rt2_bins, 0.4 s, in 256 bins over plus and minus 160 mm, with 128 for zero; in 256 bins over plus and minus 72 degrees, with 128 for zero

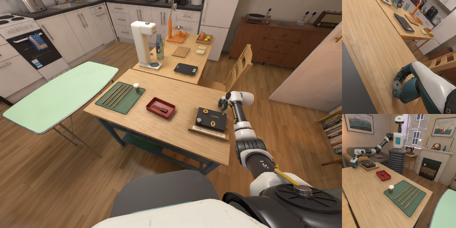R 578 -472 778, 0 0 -100, 100 1 0, 19, tips 15 27 124, 24 61 125, 6 62 125, -9 40 59, -21 40 53. Base. Head -9 50. Camera 90 -17 1424, 60 -9 -80, -15 -99 0

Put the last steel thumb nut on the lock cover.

0 125 130 168 128 128 134 243 128 128 128 128 127 128 128 127 127 127 129 126 128 128 127 128 128 128 128 128
